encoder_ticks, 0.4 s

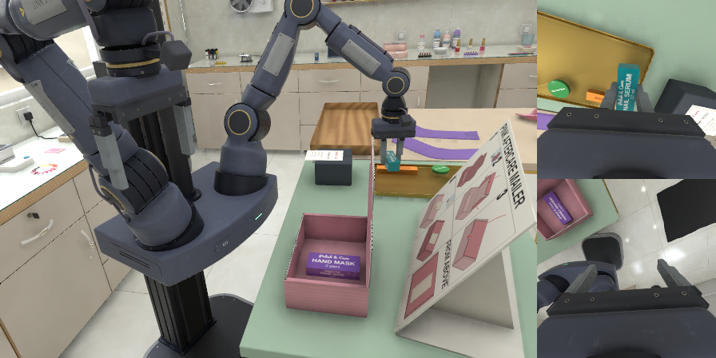R joints 7 -10 8 91 -19 99 -2, 310 -319 348, 0 0 -100, 0 -100 0, 110. L joints 13 21 -12 100 -18 53 -72, 424 390 84, 0 0 -100, -86 -51 0, 31. Torso joints 479. Base. Camera 715 -615 545, -53 72 -45, 83 56 -7
2124,1932,2135,3088,1833,3170,2025,110,2190,2290,1915,3182,1847,2646,1226,31,479,0,0,2048

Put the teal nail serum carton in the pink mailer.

2124,1933,2135,3088,1833,3170,2025,110,2005,2203,1905,3328,1805,2651,1667,22,479,0,0,2048
